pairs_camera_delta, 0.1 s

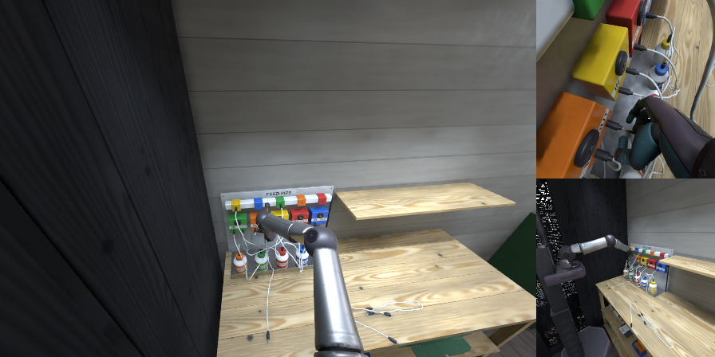R -26 322 1046, -50 46 73, 85 39 34, 14, tips 17 26 107, 17 67 108, 7 43 73, -10 40 65, -21 39 58. Base. Camera 1011, 0 -88 -47

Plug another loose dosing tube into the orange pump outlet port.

position x=+2 y=-2 z=-4 rotation rx=-0.1 ry=+0.0 rz=+0.0 grip=-1 thumb thumb_x=+0 thumb_y=+0 thumb_z=+0 index index_x=+0 index_y=+0 index_z=+0 middle middle_x=+0 middle_y=+0 middle_z=+1 ring ring_x=+0 ring_y=+0 ring_z=+1 little little_x=+0 little_y=+0 little_z=+2 | base forward=+0 left=+0 turn_left=+0.0
